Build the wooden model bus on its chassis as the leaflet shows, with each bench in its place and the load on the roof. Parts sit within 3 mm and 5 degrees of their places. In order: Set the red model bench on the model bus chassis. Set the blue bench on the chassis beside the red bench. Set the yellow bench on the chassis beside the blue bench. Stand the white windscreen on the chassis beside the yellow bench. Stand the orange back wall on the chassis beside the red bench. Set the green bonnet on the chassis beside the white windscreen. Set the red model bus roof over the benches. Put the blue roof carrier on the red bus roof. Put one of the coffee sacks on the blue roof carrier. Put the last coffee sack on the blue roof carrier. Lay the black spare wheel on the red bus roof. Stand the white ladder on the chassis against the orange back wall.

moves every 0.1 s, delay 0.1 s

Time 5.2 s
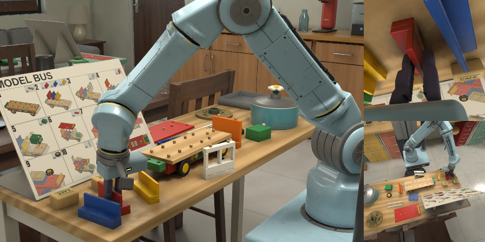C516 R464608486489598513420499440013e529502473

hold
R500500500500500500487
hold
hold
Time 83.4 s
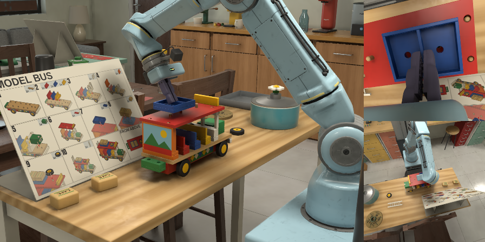C516 R497569546542585467439499420002e537495517

hold
R500500500
R501502500
R502504499
R502505499
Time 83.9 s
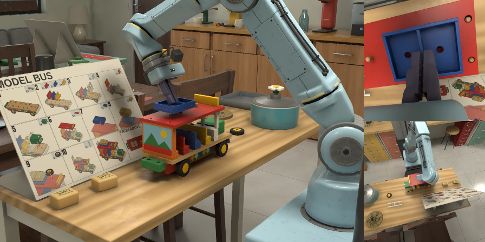C516 R497570546542585467439499420002e537495517

R501505499
R500506500
R500506500
R500506500
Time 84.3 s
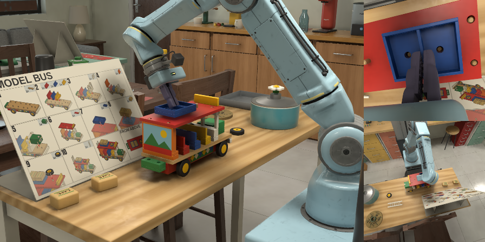C516 R497572546542585467439499420002e536496517

R500506500
R500506500
R500504500
R500500500
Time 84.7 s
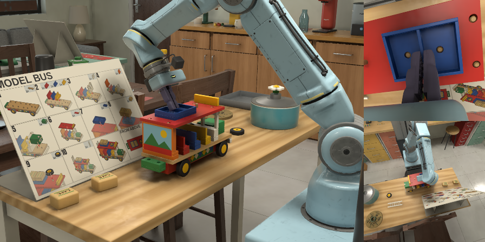C516 R498573546542585467439499420002e535496517

hold
hold
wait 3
R500500500500500500510
R500500500500500500508
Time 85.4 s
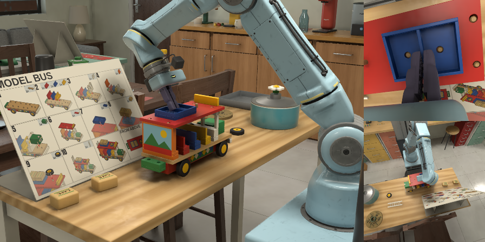C516 R498573546542585467439499420002e536496517

hold
hold
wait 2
R499499499
R498497498
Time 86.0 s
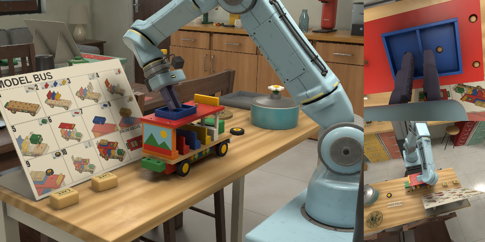C516 R498573546542585467439499420014e536496517

R498491498
R497486498501502500540
R492487494504508501540
R485491489506516503540
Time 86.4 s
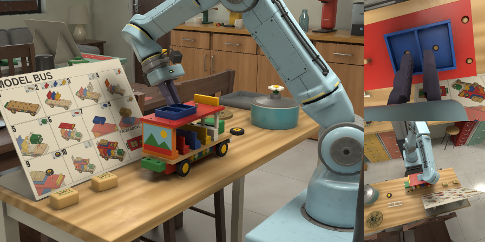C516 R495568544540586467435501424025e537495516

R478493484508523504539
R471494480508527504500
R466497476507529504500
R464500475505530505500
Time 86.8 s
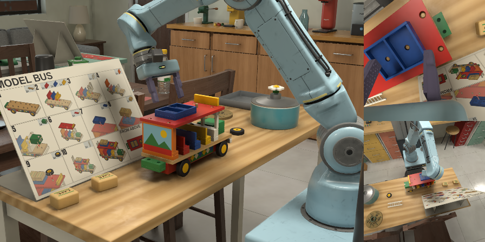C516 R484566536522591466411504454064e537494510

R463502474504530505500
R462505473502530504500e491504479
R461508472500530504500e488507478
R459511472499530504500
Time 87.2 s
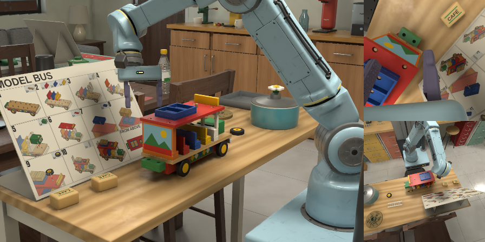C516 R469567525503593464400501492064e534495503

R459515471497531504500
R458519471496530504500
R459524471494528504500
R461528473493526504500
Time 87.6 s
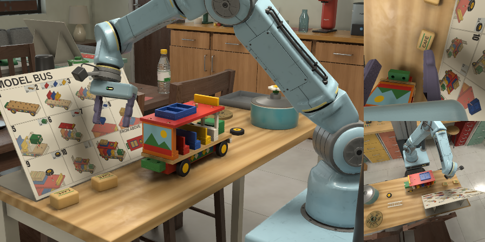C516 R451574513482591463407497537064e528499494

R465533475493523503500
R468538476494520503500e478524479
R473541480495516503500e478526482
R478541484496512502500
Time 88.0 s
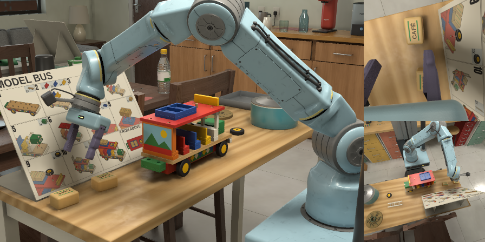C516 R437589502467587463424499565064e519508485

R485533490497506501500
R491523494
R497511498
R499504500
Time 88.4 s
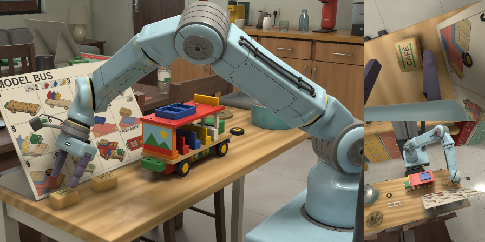C516 R431602497463585463429500571064e512518482

hold
hold
R502504497
R504508494500500501490
R503515494
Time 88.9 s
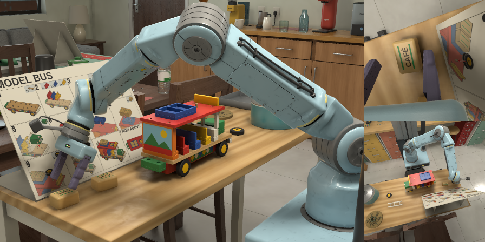C516 R431603497463585463429500571064e512518481

R502519497500500500488
R501518499
R501513499500500500492
R501507499
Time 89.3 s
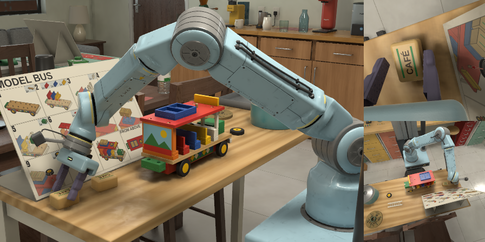C516 R432609495462585463429500571051e511520481

R502503498
R502500498
hold
hold
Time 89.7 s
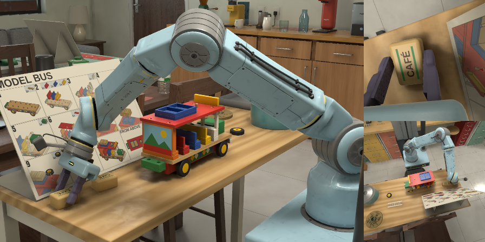C516 R433611495462585463429500571043e510520481

R500500500500500500460
R500500500500500500460
R500500500500500500460
R500500500500500500490
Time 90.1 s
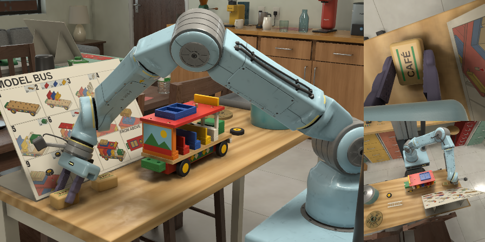C516 R433611495462585463429500571037e510520481

R500500500500500500490
R500500500500500500490
hold
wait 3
R500491500
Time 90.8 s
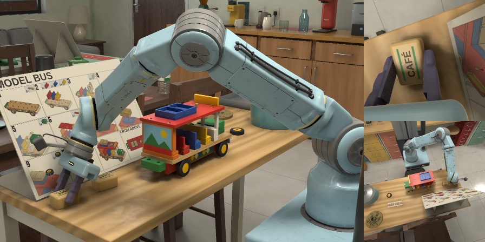C516 R433611495462585463429500571036e510520481

R501480501
R503465503500503500500
R507456506500506500500e520476495
R514452511500510500500e526472494
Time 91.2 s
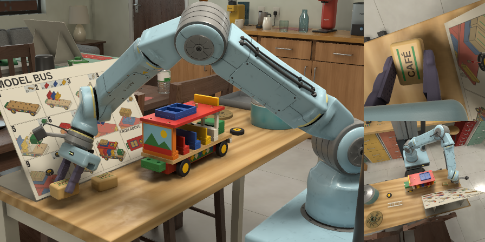C516 R434600496461585464432500573036e516513480

R519453517500514500500e530470495
R526457523500517500500e533469496
R531463526500518500500e534471497
R535468530499520500500e535473498
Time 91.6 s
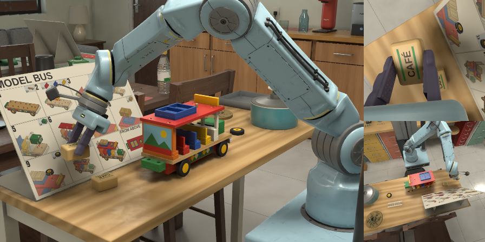C516 R443581504454585473449500586036e531500478

R536473532500521500500
R539477534500522500500
R541481534500522499500
R541486535500522499500
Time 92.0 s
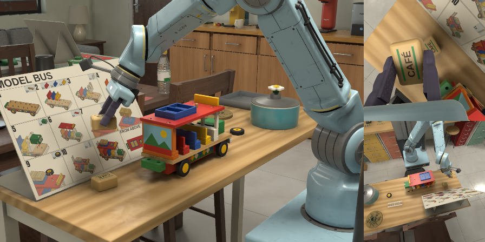C516 R459569518448584488478500598036e546490478

R542488536500522500500
R542491536500522500500
R544493537500524499500e520492495
R544496537500524499500e514496491
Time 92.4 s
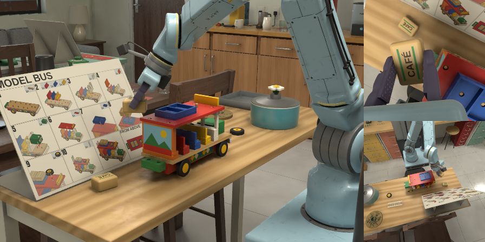C516 R478564534447585506512501599036e557484479

R543498536501524500500e509499490
R543501536501525500500e502502489
R540503533500524499500e494505488
R529506524500519499500e489506491
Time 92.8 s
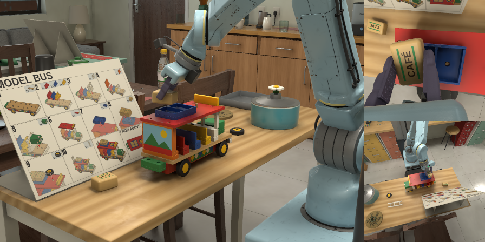C516 R496563550453585524547501588036e559484475

R517507515501513499500
R508505507
R502502502500502500500
hold
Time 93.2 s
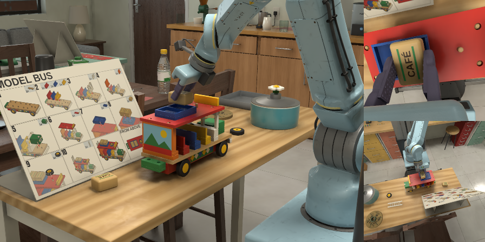C516 R503566555458585532560500580036e556486473

hold
hold
R500502499
R499504499
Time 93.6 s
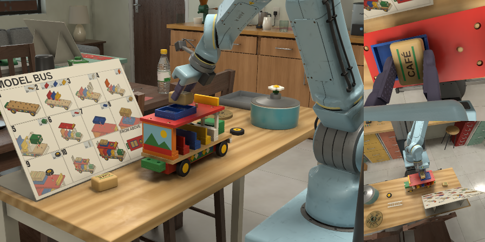C516 R503566555458585532560500580036e556486473

R499505499
R500506500
R500506500
R500506500
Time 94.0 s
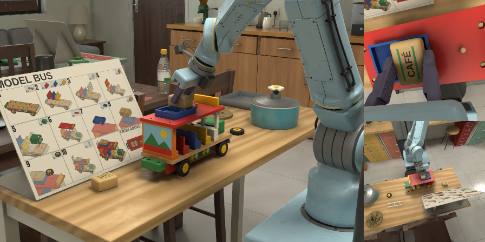C516 R503568555458585532560501580036e556486474

R500500500
hold
hold
hold
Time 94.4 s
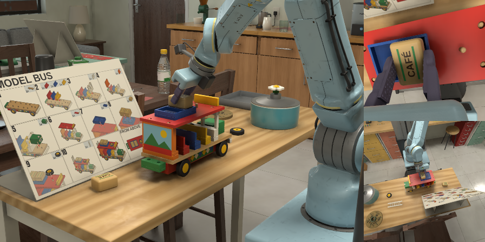C516 R503568555458585532560500580036e556486474

hold
hold
R500499500
hold
R500498500
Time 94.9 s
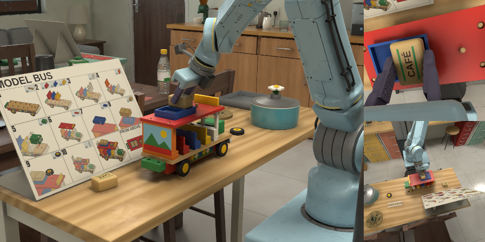C516 R503568555458585532560500580036e556486474

R500499499
hold
hold
R500502500
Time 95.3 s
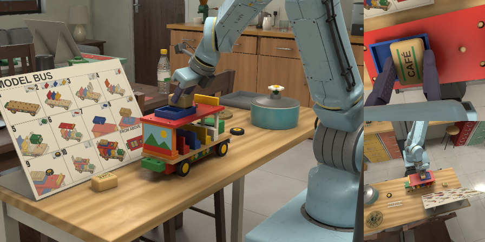C516 R503567555458585532560500580036e556486474

R500503500
R500504500
R500500500
hold
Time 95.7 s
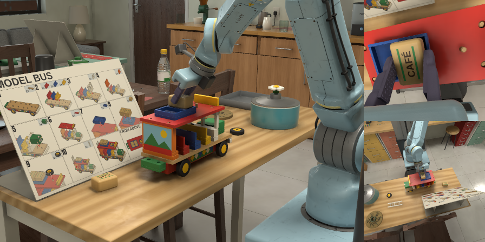C516 R503568555457585531560501580036e556486474

hold
hold
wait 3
R500499500
hold
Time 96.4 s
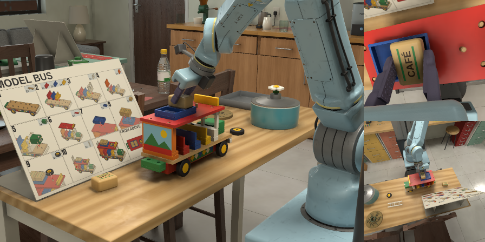C516 R503568555458585532560500580036e556486474

R501499500
hold
hold
R500501500
R500503500
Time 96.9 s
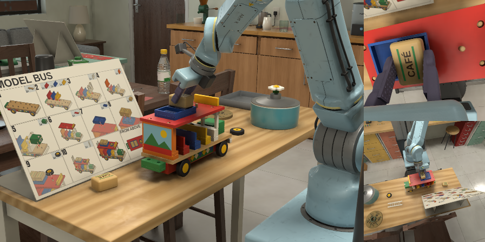C516 R503568555458585532560500580036e556486474

R500504500
R500506500
R500508500
R500499500
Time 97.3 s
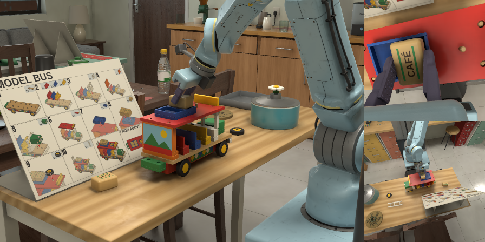C516 R503568555458585531560501580036e556486474

hold
hold
hold
hold
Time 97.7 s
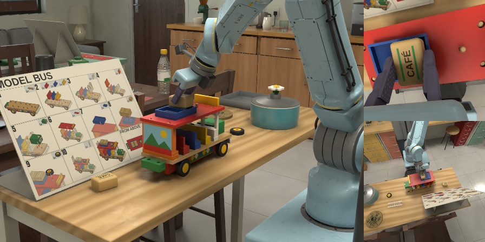C516 R503568555458585532560500580036e556486474

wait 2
R501499500
R500498500
R499499501500499500500
hold
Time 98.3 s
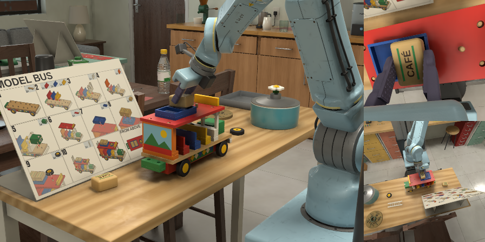C516 R503568555458585532560500580036e556486474

R499500501500499500500
R500501500
R500503500
R500505500
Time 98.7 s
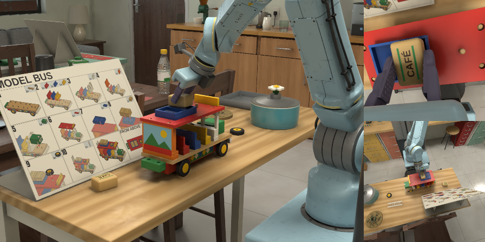C516 R503568555457585531559500581036e556485475

R500505500
R500505500
R500505500
R500506500
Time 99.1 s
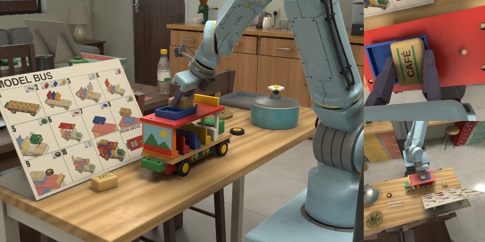C516 R503570555457585531559500581036e556485476

R500507500
R500500500500500499500
hold
hold
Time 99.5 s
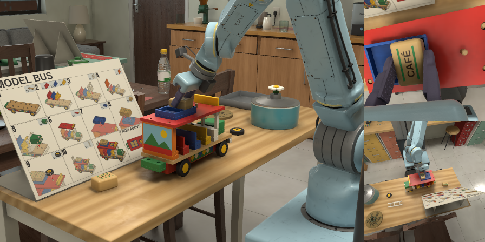C516 R503570555456584531559501581036e556485476

hold
hold
hold
R500500500500500500510
hold
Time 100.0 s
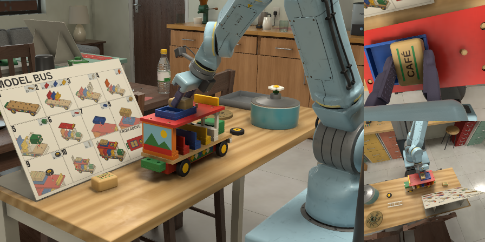C516 R503570555457585531559500581037e556485476

hold
hold
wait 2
R501499501
R501497502
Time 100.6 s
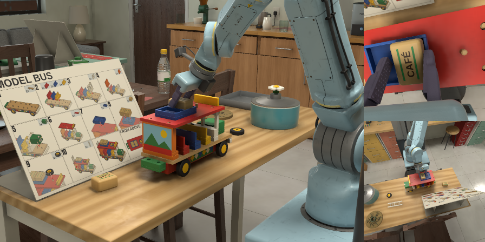C516 R503570555457585531559500581047e556485477

R501489501
R499481499500500499525
R490479492500502499500
R479482485499505499500
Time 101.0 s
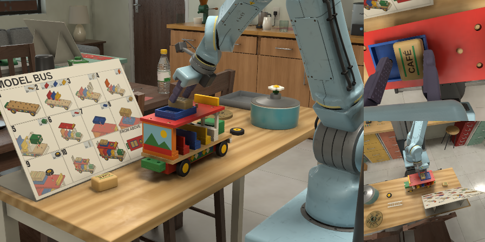C516 R503564555458585531559500580052e555487471

R467491475499507499500
R459500469499508499500e469531462
R455512466499507498500e469535465
R458520467499507499500e469537469
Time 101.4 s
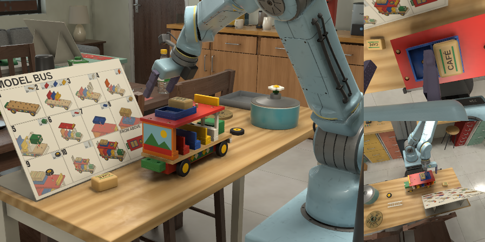C516 R488562543463586534567500574072e543500455

R461529470499506499500
R464537472499505500500
R469544476500504500500
R474547479500504500500
